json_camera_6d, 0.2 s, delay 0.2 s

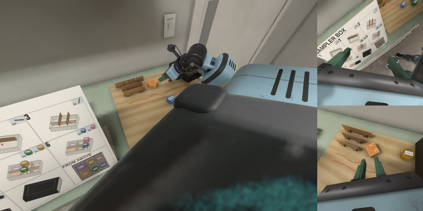R 21 -143 611, -56 18 81, 52 -69 51, 24. L -284 113 90, -2 7 100, 90 44 -1, 110. Base. Head -49 49. Camera 1375, 0 -66 -76
{"right": {"position": [0.021, -0.143, 0.611], "rotation": [-0.649, -0.702, -0.294, 0.518, -0.690, 0.506], "gripper": 0.024}, "left": {"position": [-0.284, 0.113, 0.090], "rotation": [0.441, -0.895, 0.066, 0.897, 0.441, -0.013], "gripper": 0.110}, "base": [0.000, 0.000, 0.000], "head": [-0.861, 0.856]}

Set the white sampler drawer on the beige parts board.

{"right": {"position": [-0.066, -0.123, 0.598], "rotation": [-0.743, -0.577, -0.339, 0.335, -0.759, 0.558], "gripper": 0.024}, "left": {"position": [-0.284, 0.113, 0.090], "rotation": [0.441, -0.895, 0.065, 0.897, 0.441, -0.014], "gripper": 0.110}, "base": [0.000, 0.000, 0.000], "head": [-0.861, 0.856]}
